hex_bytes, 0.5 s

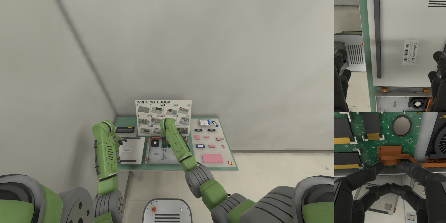R -4 774 453, -3 96 28, -100 -3 -1, 17, tips 19 -16 146, 18 18 147, -18 5 141, -18 -5 141. L -302 702 296, 0 100 0, 0 0 100, 126, tips 18 74 147, 18 -74 147, -18 -74 147, -18 74 147. Base. Camera 819, 0 74 68, 100 0 0

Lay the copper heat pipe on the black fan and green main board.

7EA7FB7DE8008008008228005738B8800B22920800AEC8FB8005208FB800800800800800800000800800800800800800800800800800800800800800800
